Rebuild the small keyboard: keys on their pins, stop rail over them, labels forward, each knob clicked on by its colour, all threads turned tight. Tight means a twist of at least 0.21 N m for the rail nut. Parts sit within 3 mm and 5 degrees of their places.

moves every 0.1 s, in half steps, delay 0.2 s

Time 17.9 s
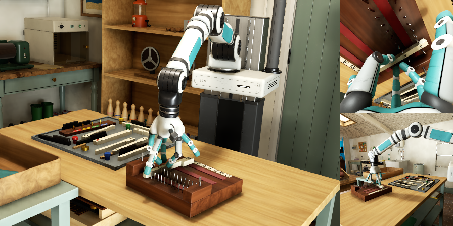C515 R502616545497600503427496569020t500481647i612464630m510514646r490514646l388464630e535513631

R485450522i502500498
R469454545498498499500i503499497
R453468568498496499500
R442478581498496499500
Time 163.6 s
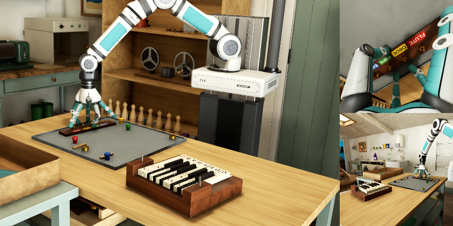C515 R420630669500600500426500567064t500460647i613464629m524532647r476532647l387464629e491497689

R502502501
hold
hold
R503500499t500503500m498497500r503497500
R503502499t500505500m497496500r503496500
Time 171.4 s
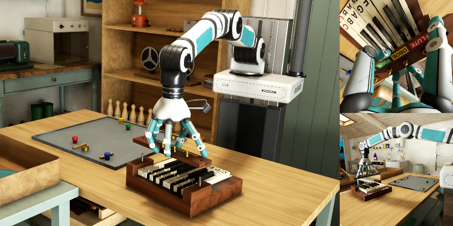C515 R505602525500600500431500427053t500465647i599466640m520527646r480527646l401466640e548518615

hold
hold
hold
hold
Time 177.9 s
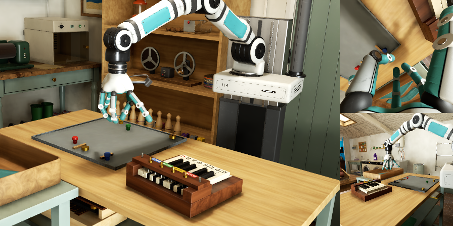C515 R458593577501600500431501427021t500482644i611464631m511516645r489515645l391464632e529496641

R429506581m503504503
R431512582t500493503l495498495
R431516582r498502501l497499497
R432518580
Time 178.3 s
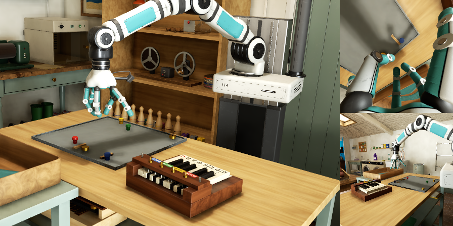C515 R440595597501600500431501427027t500478647i612463629m513517646r488517647l388464630e521499649

R432528578
R434536575
R439548570499500502500
R447560563
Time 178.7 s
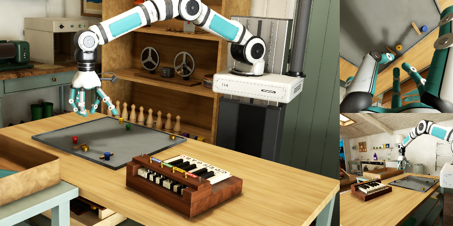C515 R427601612501600500431501427028t500478646i612463629m513518647r487518647l387463629e513507655

R458574549
R472582535
R487572518
R496552507
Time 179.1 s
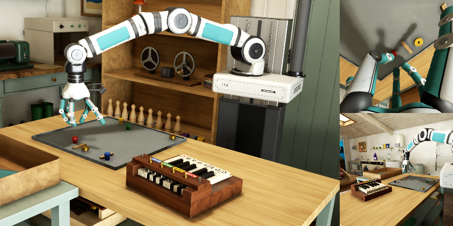C515 R417618623501600500432501427028t500478646i612463629m513518647r487518647l387463629e505521659

R502524501
R504506502
hold
hold
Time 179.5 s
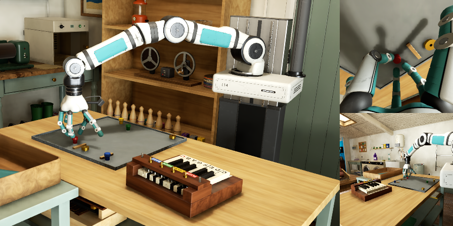C515 R416625624501600500432500427028t500478646i612463629m513518647r487518647l387463629e504526659

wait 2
R505496498
hold
R505496498
hold
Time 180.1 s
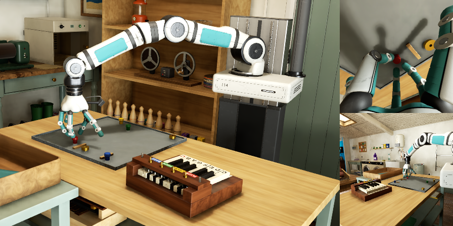C515 R416625623501600500431500427028t500478646i612463629m513518647r487518647l387463629e504525659

hold
hold
R500506500
R499514502
R502518501
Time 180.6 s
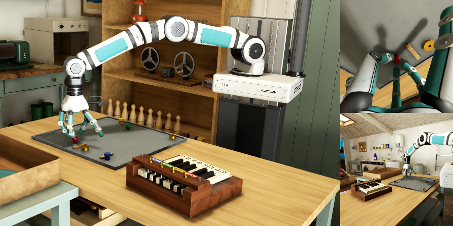C515 R416625623501600500431500427028t500478646i612463629m513518647r487518647l387463629e504526659

R502514501
hold
R504500502
hold
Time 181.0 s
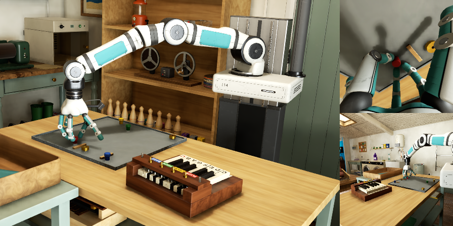C515 R416629623501600500432500427028t500478646i612463629m513518647r487518647l387463629e504528659

hold
R502500501t500501500m499498500r501498500
R502502501t500505500m497496500r503496500
Rr503496500
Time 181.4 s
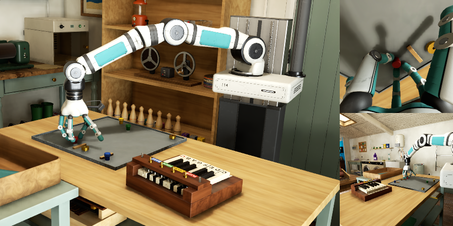C515 R416629623501600500431500427028t500478646i612463629m513518647r487517647l387463629e504528659

Rt500505500m497496500r503496500
Rt500505500m497495500r503495500
Rt500501499m499499499r501499499
R502492501t500505497i499501502m497496497r503496497l502501502
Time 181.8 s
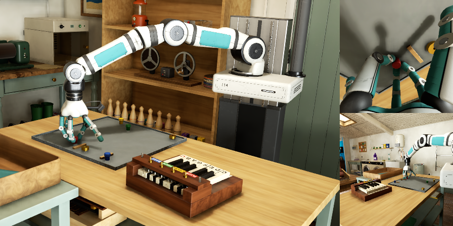C515 R416630623501600500431500427019t500482647i612463629m510514648r490514648l387463629e504529659

R502486501t500510494i496501503m494492494r506492494l505502505
R502476501t500513492i494502505m493490493r507490493l506502505
R504466500t500512493i494502505m493491494r507491494l506502505
R504450500i494502505m493491494r507491494l506502505
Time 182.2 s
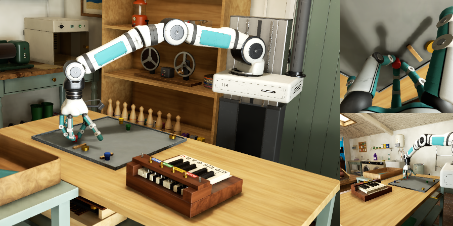C515 R416626623501600500431500427016t500484646i608465633m510513646r491513646l392465633e504527659

R502434501i494502505l506502505
R502416501i494502504l506502504
R506404496i494502504l506502504
R521410479i494502504l507502504
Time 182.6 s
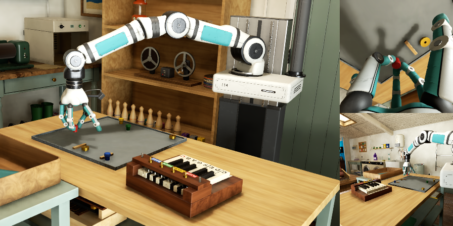C515 R416614623500600500431500427016t500484646i602467638m510513646r491513646l398467638e506519659

R539426457i493502504l507502504
R553450437i493502504l507502504
R561470425i493502504l506502503
R564486420
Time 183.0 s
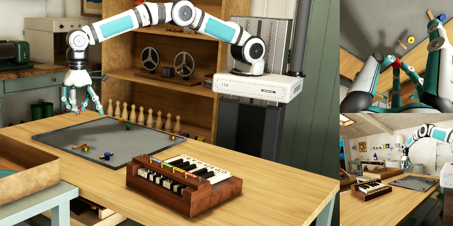C515 R425597612500600500431500427016t500484646i594469643m509513646r491513646l406470643e512507657

R565494418i496501502l504501502
R567498419500500500500
R566498421
R566498421
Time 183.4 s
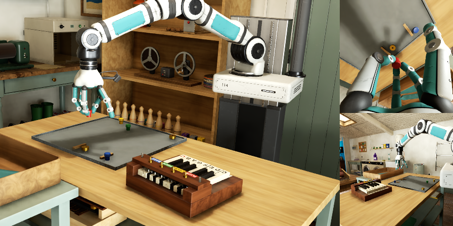C515 R439596594500600500431500427016t500484646i589471645m509513646r491513646l411471645e519503649

R566500421
R564498420
R564498420
R566498421
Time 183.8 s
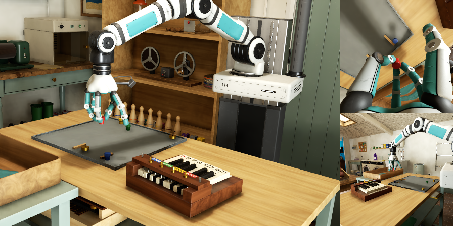C515 R453596576500600500431500427016t500484646i589471645m509513646r491513646l411471645e525502641

R566498421
R564498420
R564498420
R565498423
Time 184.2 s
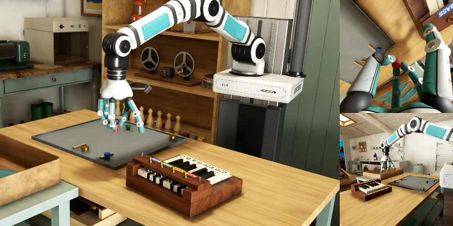C515 R465596560500600500431500427016t500484646i589471645m509513646r491513646l411471645e531505633

R563496422
R562498424
R559498426
R549498442
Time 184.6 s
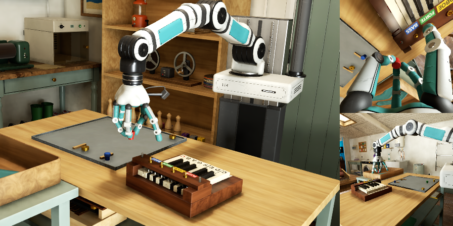C515 R481596541500600500431500427016t500484646i589471645m509513646r491513646l411471645e537512624

R536498460
R519498480
hold
hold
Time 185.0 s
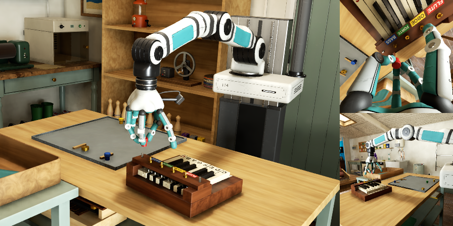C515 R487597533500600500431500427016t500484646i589471645m509513646r491513646l411471645e540519619

hold
hold
R499498502499502502500
R498498504
R497498505500500500500
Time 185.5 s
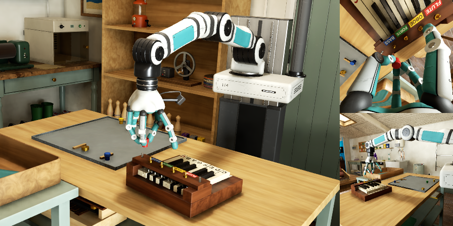C515 R487597533500600500431500427016t500484646i589471645m509513646r491513646l411471645e540519619

hold
hold
hold
B500504500
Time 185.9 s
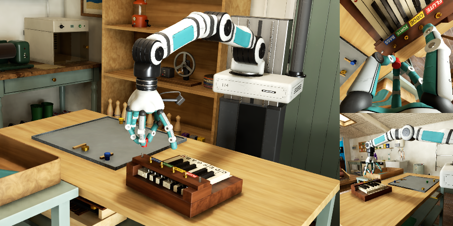C515 R486597533500600500431500428016t500484646i589471645m509513646r491513646l411471645e540519619

B502515500
B504530500
B506544500
B507552500
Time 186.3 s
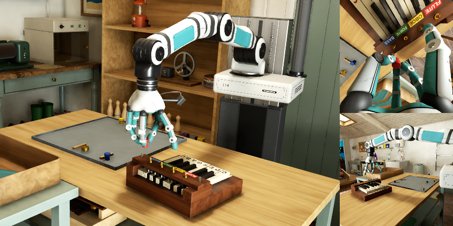C515 R491597530500600500431500428016t500484646i589471645m509513646r491513646l411471645e545519615

B507554500
B507550500
B506542500
B504529501
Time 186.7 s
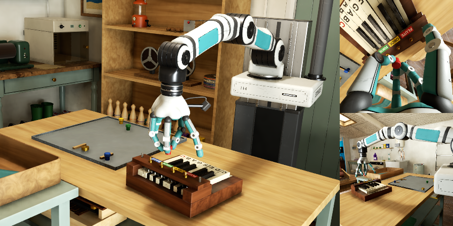C515 R511597516500600500431500428016t500484646i589471645m509513646r491513646l411471645e564519602

B501513501
hold
hold
hold
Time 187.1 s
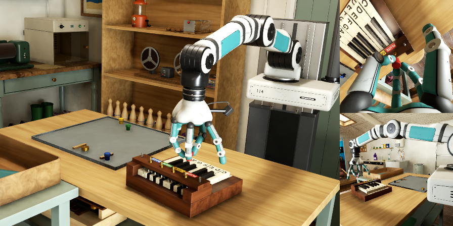C515 R518597511500600500431500427016t500484646i589471645m509513646r491513646l411471645e571519598

hold
hold
hold
hold
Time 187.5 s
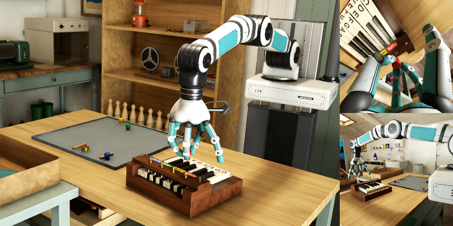C515 R517597511500600500431500427016t500484646i589471645m509513646r491513646l411471645e571519598

R496510507
R493524510
R496530509
R500528504
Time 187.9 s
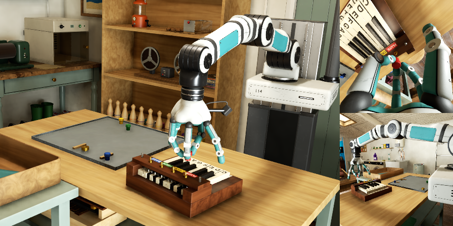C515 R517598512500600500431500427016t500484646i589471645m509513646r491513646l411471645e570519598

R501518503
hold
hold
hold
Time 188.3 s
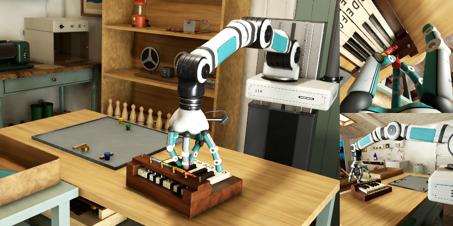C515 R517604512500600500431500427016t500484646i589471645m509513646r491513646l411471645e570521597

hold
R501502503
R502506501
R502506501
R501504503
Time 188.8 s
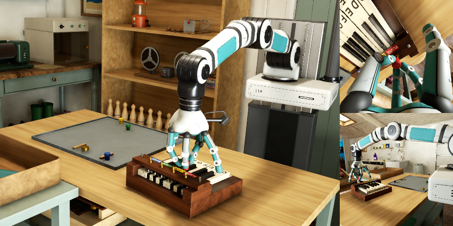C515 R517605512500600500431500427016t500484646i589471645m509513646r491513646l411471645e570521597

R501504503
R499506502
R499508502
R500508504
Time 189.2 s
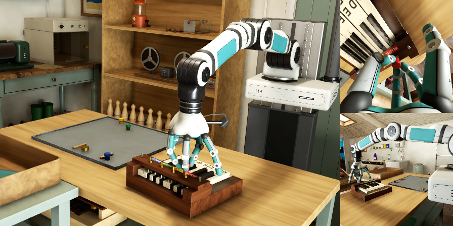C515 R517606512500600500431500427016t500484646i589471645m509513646r491513646l411471645e570522597

R500504504
R501500503m494490494r507490494
hold
hold
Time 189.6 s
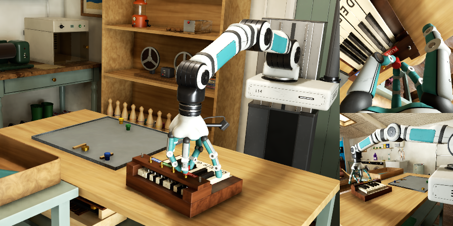C515 R517607512500600500431500427016t500484646i589471645m510513646r491513646l411471645e570523597

Rt500514492i501500499m491488492r508488492l499500499
R501502503t500523486i502500499m487481486r513482486l497499499
R501506503t500527481m484478482r515479482l498499499
R500508504i501500500
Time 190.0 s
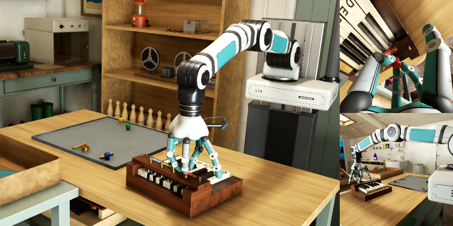C515 R517608512500600500431500427015t500484646i590471645m509512646r491512646l409471645e570523597

R500510504i499500500l501500500
R501514503l502501500
R501518503
R500522504
